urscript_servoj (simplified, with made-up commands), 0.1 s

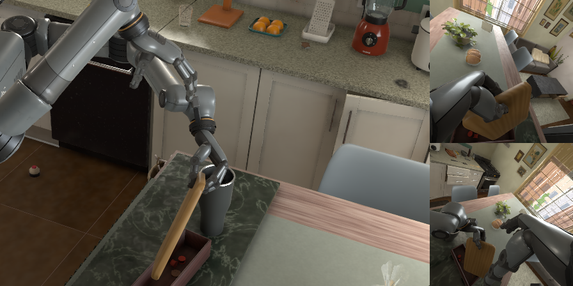R joints 99 78 -48 85 -92 100 -150, 532 -221 1518, 0 0 -100, 100 0 0, 96, tips 17 -13 122, 29 106 124, 6 107 125, -18 107 121. L joints 89 25 -72 73 100 -41 71, 626 -225 1265, -40 -73 -55, -91 27 30, 3, tips 16 -35 123, 24 -54 124, 6 -53 124, -13 -51 120. Torso joints 821. Camera 640 -1405 2175, 1 83 -55, 99 5 9
right: servoj([1.7296, 1.3694, -0.8362, 1.4882, -1.6068, 1.7460, -2.6110])
right: rq_move(0)
right: set_thumb([0.017, -0.013, 0.122])
right: set_index([0.029, 0.106, 0.124])
right: set_middle([0.006, 0.107, 0.125])
right: set_ring([-0.018, 0.107, 0.121])
left: servoj([1.5565, 0.4373, -1.2489, 1.2722, 1.7507, -0.7159, 1.2455])
left: rq_move(248)
left: set_thumb([0.016, -0.035, 0.123])
left: set_index([0.024, -0.054, 0.124])
left: set_middle([0.006, -0.053, 0.124])
left: set_ring([-0.013, -0.051, 0.120])
set_torso([0.821])

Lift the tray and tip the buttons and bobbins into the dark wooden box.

right: servoj([1.7298, 1.3699, -0.8359, 1.4895, -1.6065, 1.7464, -2.6102])
left: servoj([1.5564, 0.4391, -1.2463, 1.2745, 1.7529, -0.7163, 1.2468])
left: rq_move(255)
left: set_thumb([0.022, -0.073, 0.103])
left: set_index([0.022, -0.030, 0.111])
left: set_middle([0.006, -0.047, 0.121])
left: set_ring([-0.013, -0.045, 0.117])
